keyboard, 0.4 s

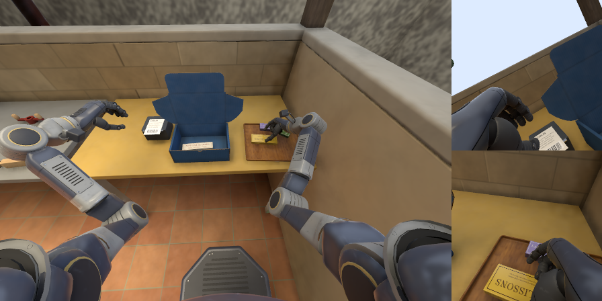R 204 527 541, -53 85 5, 9 0 100, 45, tips 15 6 124, 15 88 126, 6 44 74, -10 40 66, -22 39 60. L -373 349 428, 29 80 53, -8 57 -82, 27, tips 15 -26 125, 21 -67 126, 4 -68 125, -12 -68 122, -28 -70 109. Base. Head -2 50. Camera 582, 0 77 64, 100 0 0

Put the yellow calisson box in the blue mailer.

R> a3 f25 w1 x4 thumb 0 -1 0 index 0 -1 0 middle 0 0 1 ring 0 -1 1 L> x1
